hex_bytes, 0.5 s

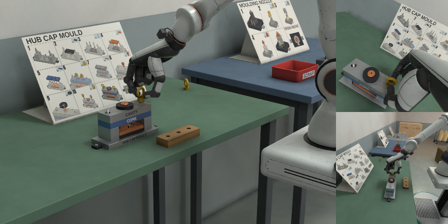R -85 500 1630, -15 97 -18, -77 0 64, 5, tips 25 47 155, 26 82 157, 9 64 89, -14 61 80, -31 60 72. Base. Camera 608, 0 32 95, 100 1 0

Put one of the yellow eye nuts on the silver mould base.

7FF7EF80C7AF7FC95EFFF800800800800800800800800800800800800800800800800800800
